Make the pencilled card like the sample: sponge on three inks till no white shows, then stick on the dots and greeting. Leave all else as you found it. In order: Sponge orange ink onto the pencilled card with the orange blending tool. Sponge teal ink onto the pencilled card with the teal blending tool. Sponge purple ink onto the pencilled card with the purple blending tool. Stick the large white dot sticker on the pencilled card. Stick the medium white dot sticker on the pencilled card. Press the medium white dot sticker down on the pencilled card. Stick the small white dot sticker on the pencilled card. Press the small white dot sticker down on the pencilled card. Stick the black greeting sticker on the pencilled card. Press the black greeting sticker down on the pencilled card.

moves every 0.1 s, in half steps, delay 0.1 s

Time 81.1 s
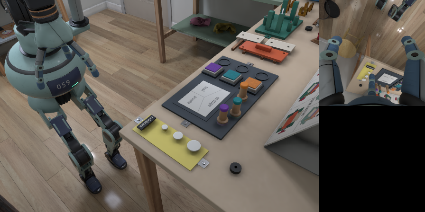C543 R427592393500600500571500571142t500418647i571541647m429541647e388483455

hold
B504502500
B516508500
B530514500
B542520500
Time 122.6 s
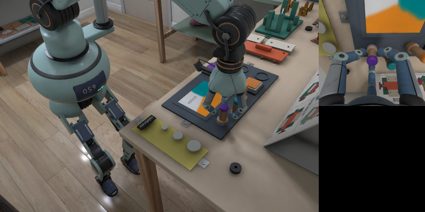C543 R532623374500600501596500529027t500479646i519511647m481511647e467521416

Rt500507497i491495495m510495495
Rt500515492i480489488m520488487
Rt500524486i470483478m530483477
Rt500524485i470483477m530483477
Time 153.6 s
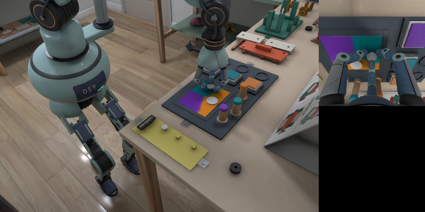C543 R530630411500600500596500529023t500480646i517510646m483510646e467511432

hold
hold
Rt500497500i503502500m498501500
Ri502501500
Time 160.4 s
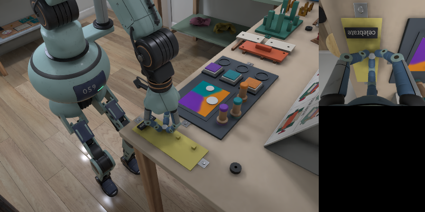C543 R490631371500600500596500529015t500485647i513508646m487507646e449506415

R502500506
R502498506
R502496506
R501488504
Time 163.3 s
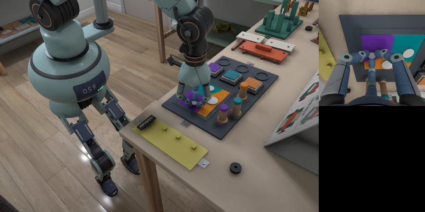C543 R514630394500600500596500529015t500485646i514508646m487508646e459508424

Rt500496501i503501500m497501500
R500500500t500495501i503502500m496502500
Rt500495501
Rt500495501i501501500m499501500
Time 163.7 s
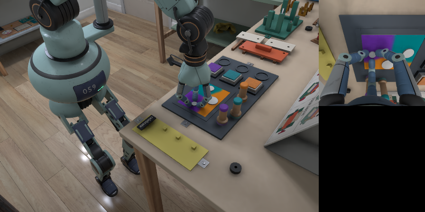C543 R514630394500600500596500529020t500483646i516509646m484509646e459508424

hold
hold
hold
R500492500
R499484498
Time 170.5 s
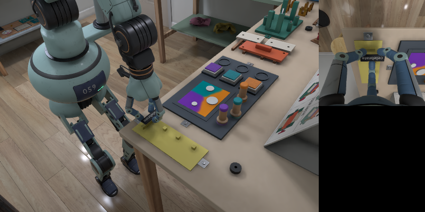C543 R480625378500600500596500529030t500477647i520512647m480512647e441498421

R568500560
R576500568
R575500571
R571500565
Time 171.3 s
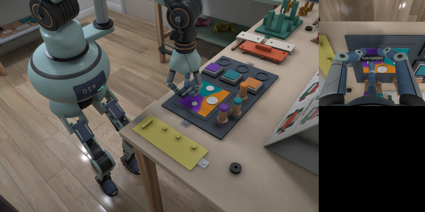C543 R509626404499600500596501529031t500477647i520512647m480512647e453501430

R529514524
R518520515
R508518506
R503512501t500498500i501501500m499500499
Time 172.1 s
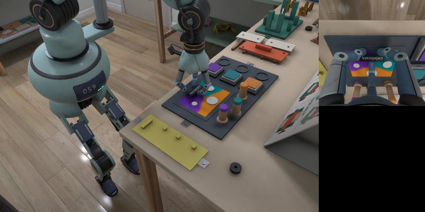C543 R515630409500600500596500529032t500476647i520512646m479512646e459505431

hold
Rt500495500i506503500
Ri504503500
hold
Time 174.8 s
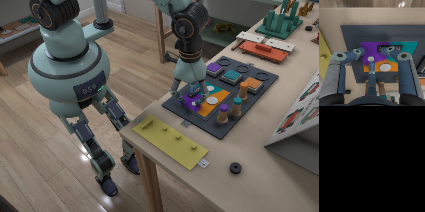C543 R511629397500600501596499529040t500473647i525515647m476514646e457505426

hold
R499504498t500494500i504500500m495503500
R497494499t500482500i518509501m485509500
R500478500t500471500i533519500m475514500
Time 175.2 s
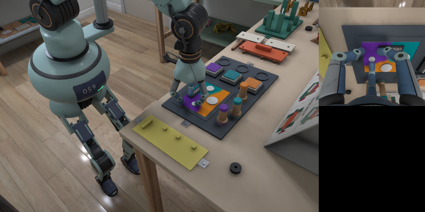C543 R511629397500600501596500529037t500472647i521509645m476514647e457505426

R507450502t500466500i538524500m469518500
R516430503t500463500i536524500m466520500
R529416505t500472500i521515500m477513500
R544408507t500485499i512508499m485509498
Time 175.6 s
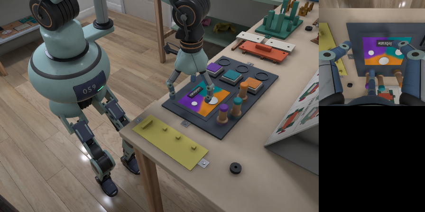C543 R513620397500600500596500529116t500434648i559533648m444532648e453501429

R551412507t500494499m494503499
R548424506
R535446505t500499500
R522466503
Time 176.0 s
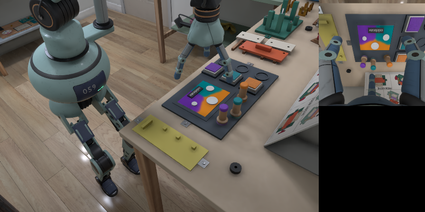C543 R523601398500600500596500529142t500418647i571541647m429541647e452499432

R511486501
hold
hold
hold
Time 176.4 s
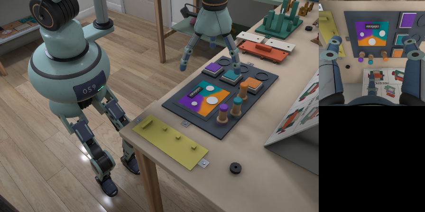C543 R526596399500600500596500529142t500418647i571541646m429541647e453500432

hold
hold
hold
hold
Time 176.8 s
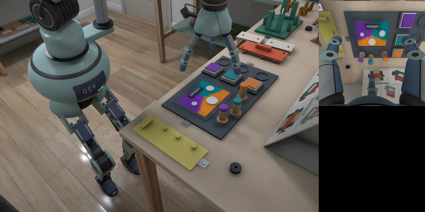C543 R526596399500600500596500529142t500418647i571541646m429541647e453500432

hold
hold
hold
hold
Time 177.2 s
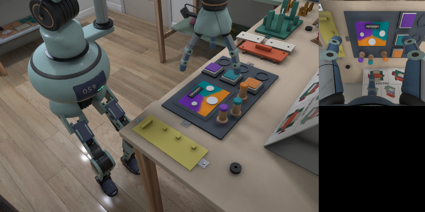C543 R526596399500600500596500529142t500418647i571541646m429541647e453500432

done
